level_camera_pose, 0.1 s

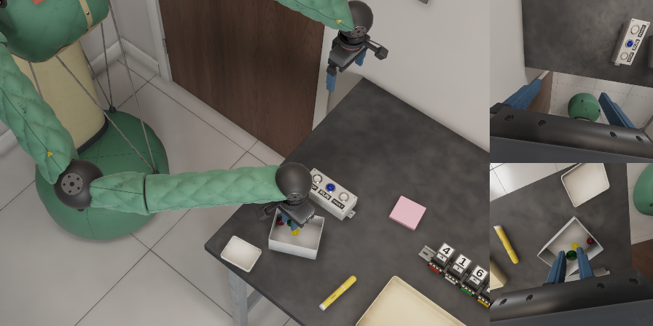R 89 1553 767, 1 100 0, -70 1 71, 21. L 242 1409 1134, 0 100 0, -69 0 -73, 110. Camera 2465, -1 85 52, 100 2 0
R522888442501600500430501571021 L561852534500600500431500427110

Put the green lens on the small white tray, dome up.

R510888438500600500430500572017 L560852533500600500431500427110
